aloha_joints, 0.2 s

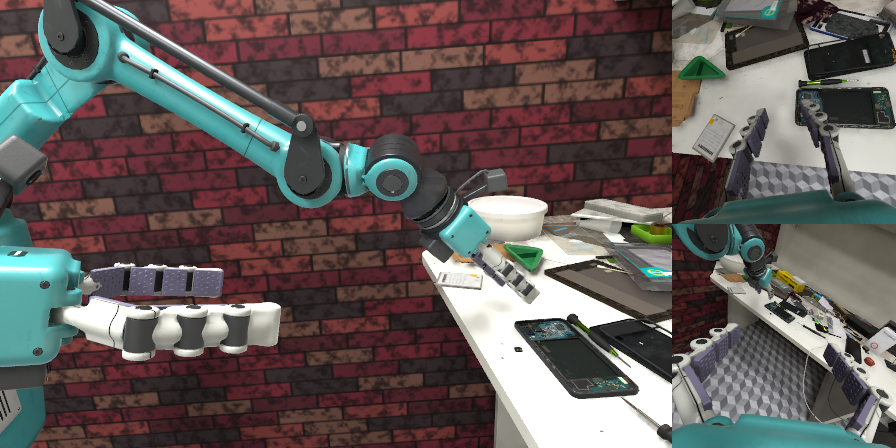R joints 22 19 160 69 52 95, 550 -188 198, 84 45 -29, 50 -85 14, 116. L joints -11 59 123 -22 51 32, 866 86 65, 67 16 -73, 23 -97 0, 50. Torso joints 59. Camera 624 -467 332, -1 96 -28, 100 -1 -7
[-0.197, 1.022, 2.146, -0.378, 0.892, 0.560, 0.43, 0.388, 0.324, 2.787, 1.196, 0.911, 1.662, 1.00, 0.059]

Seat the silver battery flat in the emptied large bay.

[-0.197, 1.033, 2.094, -0.562, 1.027, 0.879, 0.65, 0.388, 0.324, 2.787, 1.195, 0.911, 1.663, 1.00, 0.059]
